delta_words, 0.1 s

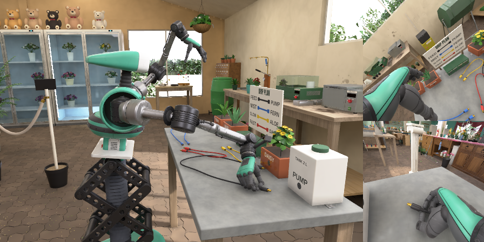R 293 478 909, 36 86 -35, -65 -3 -76, 6, tips 18 31 106, 18 61 108, 6 44 74, -10 40 66, -21 39 60. L 82 -37 1543, 0 100 0, -99 0 -14, 96, tips 15 12 123, 21 -106 124, 4 -106 125, -13 -107 122, -28 -104 102. Base. Camera 1324, 0 21 98, 100 2 0

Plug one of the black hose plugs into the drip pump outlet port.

R left 1 up 9 tipaway 0 close 4t499503500i500495500m500500500r500500499l500500500 L near 1 B500500500
